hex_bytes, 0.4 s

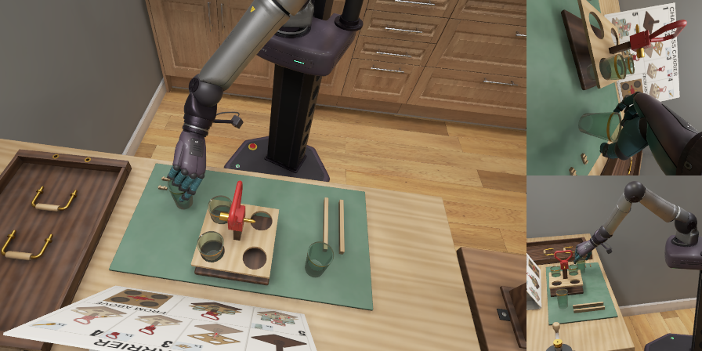R -173 648 462, -53 84 -15, 28 1 -96, 41, tips 15 8 124, 15 85 126, 6 44 74, -10 40 66, -21 39 60. Camera 734, 4 79 61, 100 -5 0

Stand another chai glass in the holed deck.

80880A806800800800A988018388008017B3800800800800800800800800800800
